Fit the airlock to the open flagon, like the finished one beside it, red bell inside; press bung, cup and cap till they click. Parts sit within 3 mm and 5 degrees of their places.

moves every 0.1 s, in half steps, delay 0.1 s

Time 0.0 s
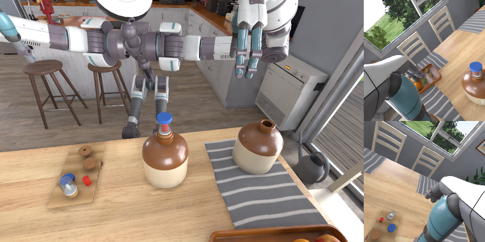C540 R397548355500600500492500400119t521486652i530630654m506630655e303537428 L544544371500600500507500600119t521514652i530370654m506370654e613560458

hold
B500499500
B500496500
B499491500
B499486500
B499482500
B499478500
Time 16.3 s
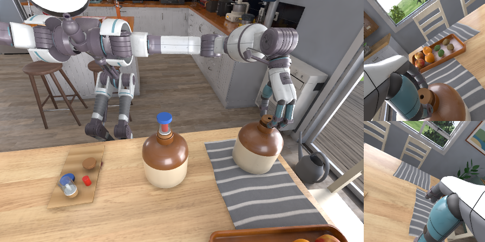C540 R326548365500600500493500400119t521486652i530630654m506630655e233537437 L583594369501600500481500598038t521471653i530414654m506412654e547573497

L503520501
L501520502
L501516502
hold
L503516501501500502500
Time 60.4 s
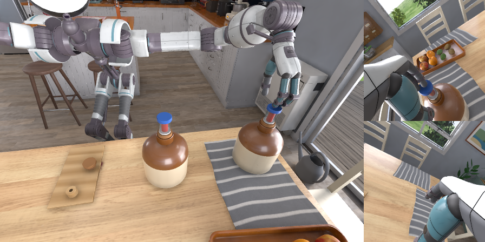C540 R326548365500600500493500400119t521486652i530630654m506630655e233537437 L584577378500600498481502598054t521479653i530405654m505405654e547567503

L502538499506500501500
L502544499
hold
hold
L502544496i501503501
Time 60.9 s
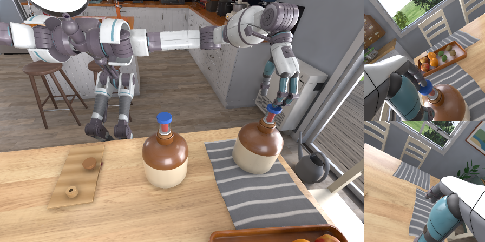C540 R326548365500600500493500400119t521486652i530630654m506630655e233537437 L583577379501600495481505598055t521479653i530404654m506404654e547566506

hold
Lm501502502
Li500504501
hold
L501530494t500504500i500499501m500497502
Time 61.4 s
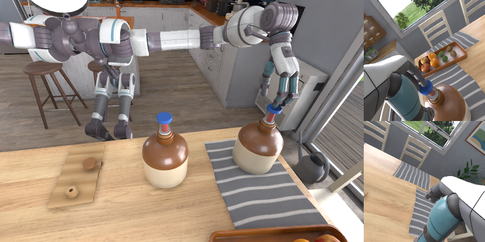C540 R326548365500600500493500400119t521486652i530630654m506630655e233537437 L584577379501600494480506598054t521479653i530404655m506404654e547566507

L503508493t500508500i500494500m501492501
L503486493t500510500i500489500m501487501
L501466494t500511500i500484499m501482500
L498444504t500511500i500486499m500484499
L495430518t500511500i500490499m499491499
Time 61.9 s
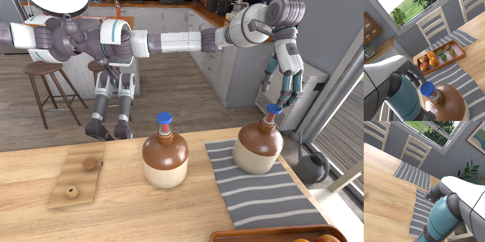C540 R327549364500600500493500400119t521486652i530630654m506630655e233537437 L584572378500600499481501598085t521493653i530388655m507386655e547567499

L494428533t500511500i500491500m499493500
L492436542t500511500i500491500m499493500
L494446545t501511500i500493501m500491500e501502504
L494456541t501510498i500492499m500491499
L494466533i500495499m500494500
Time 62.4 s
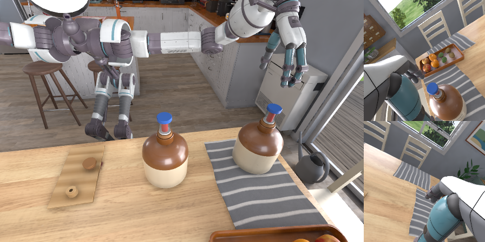C540 R327548365500600500493500400119t521486652i530630654m506630655e233537437 L582556388500600499481500598117t522510652i530373654m506373655e547568499

L495476525i500497499
L497484517t500501500
hold
hold
hold
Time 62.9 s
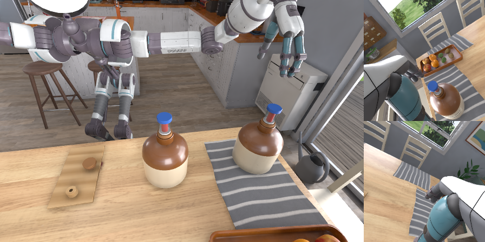C540 R327548365500600500493500400119t521486652i530630654m506630655e233537437 L581553392500600500481500598119t522514652i530370654m506370655e547567500

L500500500
hold
hold
hold
hold
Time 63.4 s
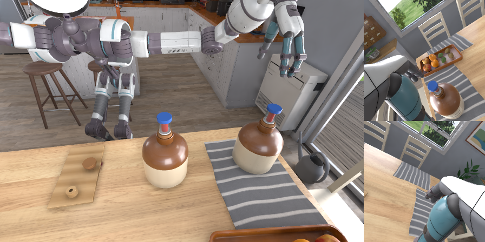C540 R327548365500600500493500400119t521486652i530630654m506630655e233537437 L581553392500600500481500598119t522514652i530370654m506370655e547567500

hold
hold
hold
hold
hold
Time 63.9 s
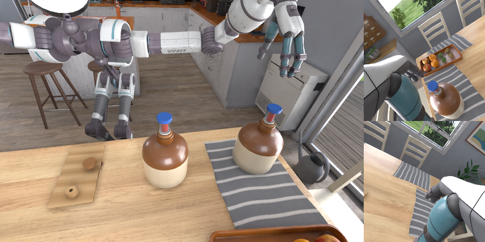C540 R327548365500600500493500400119t521486652i530630654m506630655e233537437 L581553392500600500481500598119t522514652i530370654m506370655e547567500

done
